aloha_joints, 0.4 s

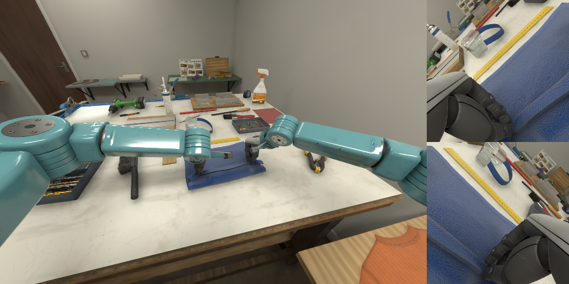R joints 93 39 -89 93 60 -60 46, 604 -153 39, 0 0 -100, 96 28 0, 0, tips 14 36 125, 21 52 126, 4 51 125. L joints 103 18 -102 99 56 -85 101, 546 53 39, 0 0 -100, -96 -27 0, 0, tips 16 -37 124, 22 -51 126, 5 -49 124. Torso joints 287. Base. Head 0 35. Camera 164 0 439, 82 0 -58, 0 -100 0
[1.793, 0.307, -1.772, 1.721, 0.975, -1.484, 1.762, 0.00, 0.016, -0.037, 0.124, 0.022, -0.051, 0.126, 0.005, -0.049, 0.124, 1.629, 0.674, -1.554, 1.629, 1.052, -1.056, 0.802, 0.00, 0.014, 0.036, 0.125, 0.021, 0.052, 0.126, 0.004, 0.051, 0.125, 0.287, 0.000, 0.000, 0.000, 0.000, 0.618]

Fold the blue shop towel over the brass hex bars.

[1.772, 0.303, -1.777, 1.654, 0.959, -1.443, 1.719, 0.32, 0.015, -0.025, 0.124, 0.021, -0.069, 0.124, 0.004, -0.069, 0.125, 1.613, 0.626, -1.552, 1.536, 1.056, -1.026, 0.763, 0.31, 0.015, 0.025, 0.125, 0.021, 0.069, 0.125, 0.004, 0.068, 0.125, 0.287, 0.000, 0.000, 0.000, 0.001, 0.618]
